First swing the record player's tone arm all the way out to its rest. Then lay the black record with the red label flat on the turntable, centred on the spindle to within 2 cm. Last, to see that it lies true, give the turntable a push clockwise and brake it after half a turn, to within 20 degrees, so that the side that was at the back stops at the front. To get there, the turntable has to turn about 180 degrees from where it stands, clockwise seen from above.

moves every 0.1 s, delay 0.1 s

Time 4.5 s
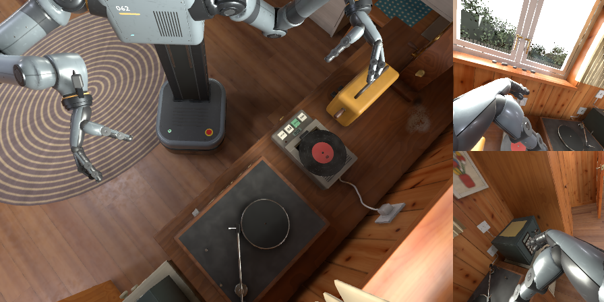C574 R424666294573552455441513420096t517487622i529606624m506607625r482607621e328673367 L574664354456554428419512558096t517513622i529394624m506393625r482393621e538718435

hold
L496502493501499501500
L490505483502499502500
L482508471504498502500
L477511462505497503500
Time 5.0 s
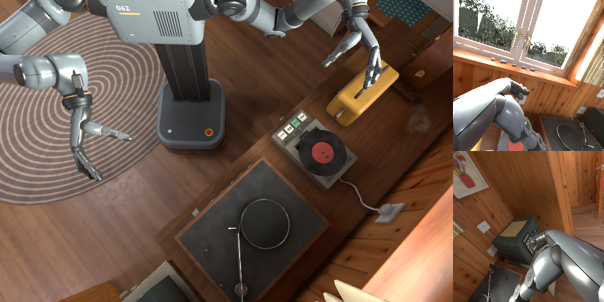C574 R424666294573552455441513420096t517487622i529606624m506607625r482607621e328673366 L572665349456555429418509557096t517513622i529394623m506393625r482393621e538718435

L475512458506497504500
L475512458505497504500
L475513458505497504500
L475513458506497504500
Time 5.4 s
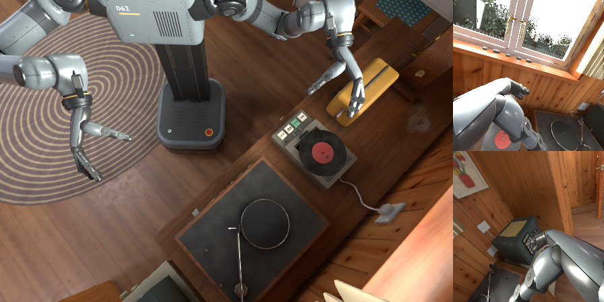C574 R424666294573552455441513420096t517487622i529606624m506607625r482607621e328673366 L561671331456559432416499554096t517513622i529394623m506393625r482393621e542716431

L475512458506497504500
L474513458505496504500
L474513458505496505500
L475512458505497505500
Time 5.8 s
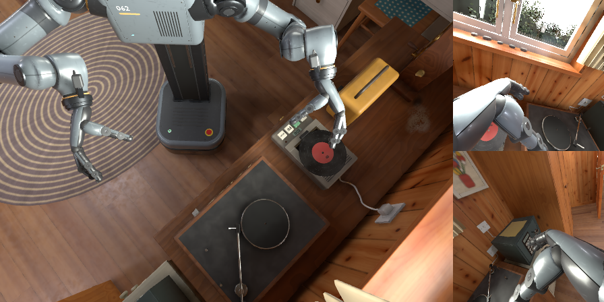C574 R424666294573552455441513420096t517487622i529606624m506607625r482607621e328673366 L550677312455562435413489549096t517513622i529394623m506393625r482393621e549711422

L475512458506497504500
L475513458506497504500
L475513458505497504500
L475512458505497504500
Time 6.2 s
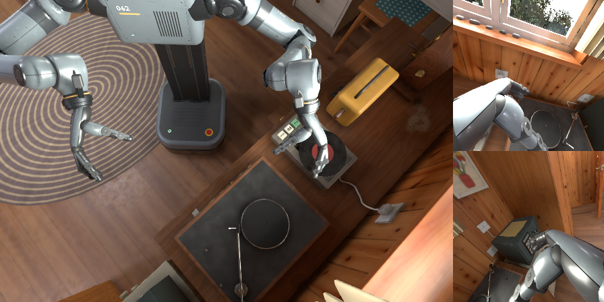C574 R424666294573552455441513420096t517487622i529606624m506607625r482607621e328673366 L539683293454565439412479543096t517513622i529394623m506393625r482393621e555705406

L475512458505497505500e498486458
L475513457506497505500
L475513457506497504500
L474512458505497504500
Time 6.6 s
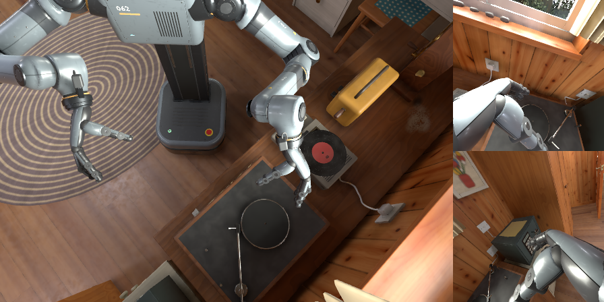C574 R424666294573552455441513420096t517487622i529606624m506607625r482607621e328673366 L528689274453567443412469536096t517513622i529394623m506393625r482393621e554699387

L474512458505497505500
L473513458505498505500
L473513457506498505500
L474513457506497505500
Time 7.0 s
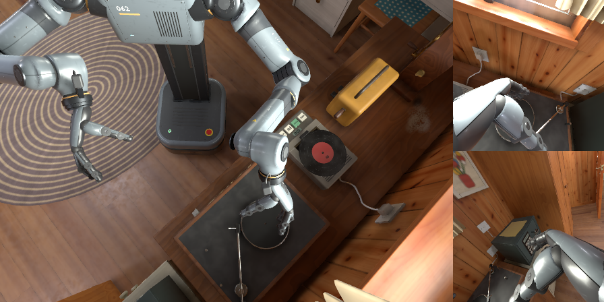C574 R424666294573552455441513420096t517487622i529606624m506607625r482607621e328673366 L517695256451569447413461529096t517513622i529394623m506393625r482393621e544696368

L473513457505497505500
L473513458505497505500
L476511463505497504500
L480509470504498503500
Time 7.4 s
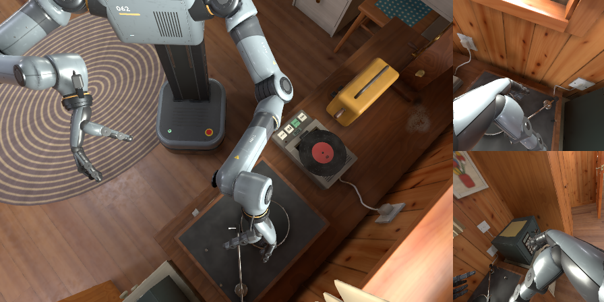C574 R424666294573552455441513420096t517487622i529606624m506607625r482607621e328673366 L506701237449570450414453521096t517513622i529394623m506393625r482393621e529690351

L486506481502499502500
L493503492
L498501499
hold
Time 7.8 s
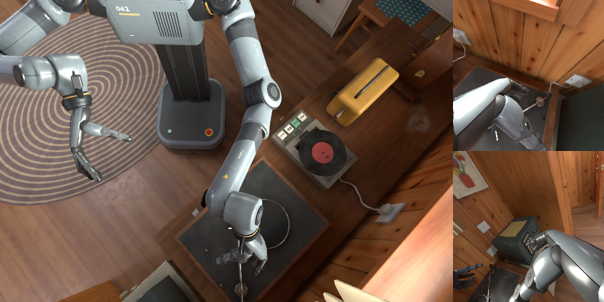C574 R424666294573552455441513420096t517487622i529606624m506607625r482607621e328673366 L502703230449571452415451518096t517513622i529394623m506393625r482393621e519685344

hold
L498507502
L496517504e505508505
L495527507
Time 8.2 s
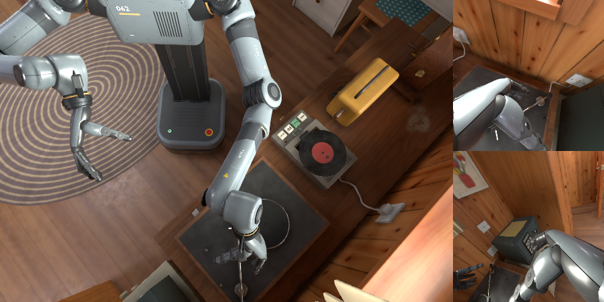C574 R424666294573552455441513420096t517487622i529606624m506607625r482607621e328673366 L501705231449571452415451518096t517513622i529394623m506393625r482393621e519686344

L495535510
L490537510
L484531508
L477520505
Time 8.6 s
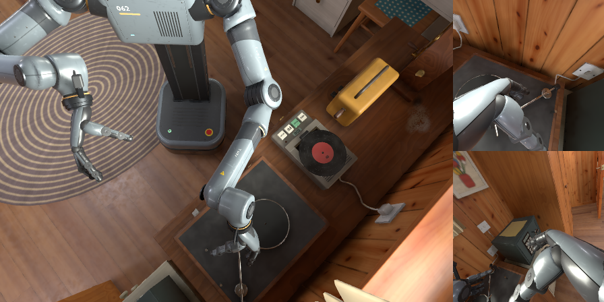C574 R424666294573552455441513420096t517487622i529606624m506607625r482607621e328673366 L498720235449571451415451518096t517513622i529394623m506393625r482393621e521694349

L472508501
L471500497
L471499494
L474500493
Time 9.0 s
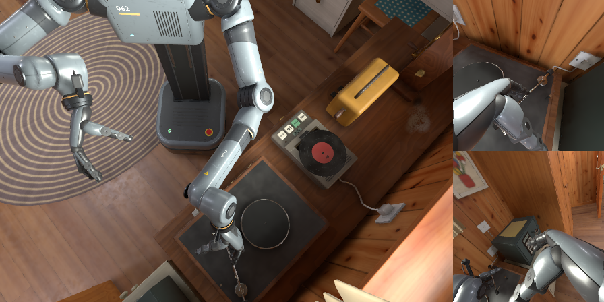C574 R424666294573552455441513420096t517487622i529606624m506607625r482607621e328673366 L486723234449571452415451518096t517513622i529394623m506393625r482393621e516696348

L480500492
L486500494
L491500496
L495499497
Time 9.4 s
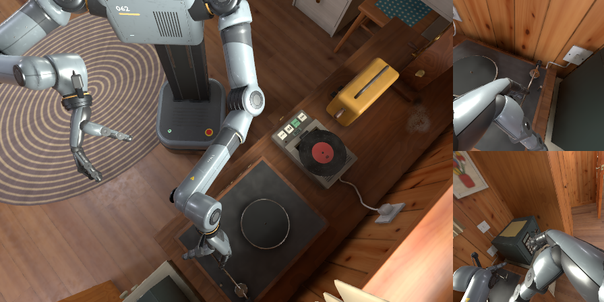C574 R424666294573552455441513420096t517487622i529606624m506607625r482607621e328673366 L478723231449571452415451518096t517513622i529394623m506393625r482393621e508694345

hold
hold
L500499500m500501500r500501500
L503490503501500501500t500497501i500502500e506496499
L507479506502499501500t500492502i500504501m500503500r500503500e510493499
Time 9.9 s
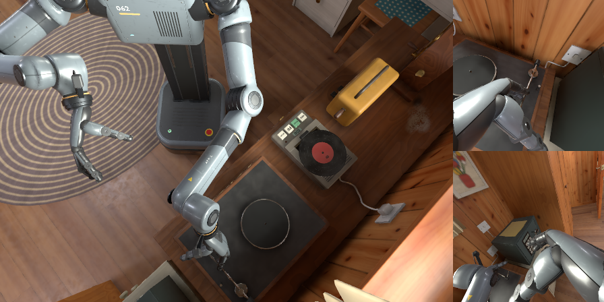C574 R424666294573552455441513420096t517487622i529606624m506607625r482607621e328673366 L477723231449571452415451518096t517513622i529394623m506393624r482393621e507693344

L512470511503499501500t500481504i499510503m500507501r500503500e513492499
L518467515504498501500t500498501i500502501m500505500r500504500
L528476522505498501500
L537488529506498501500t500506498i500500499r500502500
